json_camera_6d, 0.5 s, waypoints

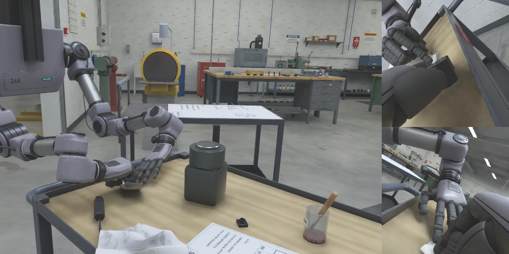R -203 180 1005, 27 72 64, 60 -65 47, 0, tips 21 44 80, 21 49 125, 5 43 75, -11 40 66, -27 38 60. L -122 195 1108, 11 99 0, 54 -6 84, 43, tips 56 -92 68, 31 -146 94, 5 -154 100, -20 -145 97, -44 -122 85. Base. Camera 1267, 3 -97 -23
{"right": {"position": [-0.203, 0.180, 1.005], "rotation": [-0.752, -0.260, 0.606, 0.601, -0.647, 0.468], "gripper": 0.000, "thumb": [0.021, 0.044, 0.080], "index": [0.021, 0.049, 0.125], "middle": [0.005, 0.043, 0.075], "ring": [-0.011, 0.040, 0.066], "little": [-0.027, 0.038, 0.060]}, "left": {"position": [-0.122, 0.195, 1.108], "rotation": [-0.837, 0.092, 0.539, 0.536, -0.058, 0.842], "gripper": 0.043, "thumb": [0.056, -0.092, 0.068], "index": [0.031, -0.146, 0.094], "middle": [0.005, -0.154, 0.100], "ring": [-0.020, -0.145, 0.097], "little": [-0.044, -0.122, 0.085]}, "base": [0.000, 0.000, 0.000]}

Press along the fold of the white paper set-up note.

{"right": {"position": [-0.214, 0.181, 1.001], "rotation": [-0.747, -0.261, 0.612, 0.604, -0.653, 0.458], "gripper": 0.000, "thumb": [0.021, 0.045, 0.080], "index": [0.022, 0.055, 0.126], "middle": [0.005, 0.043, 0.075], "ring": [-0.011, 0.040, 0.066], "little": [-0.027, 0.038, 0.059]}, "left": {"position": [-0.123, 0.198, 1.110], "rotation": [-0.835, 0.092, 0.542, 0.537, -0.080, 0.840], "gripper": 0.042, "thumb": [0.057, -0.091, 0.068], "index": [0.030, -0.142, 0.098], "middle": [0.005, -0.153, 0.102], "ring": [-0.020, -0.145, 0.097], "little": [-0.045, -0.122, 0.085]}, "base": [0.000, 0.000, 0.000]}
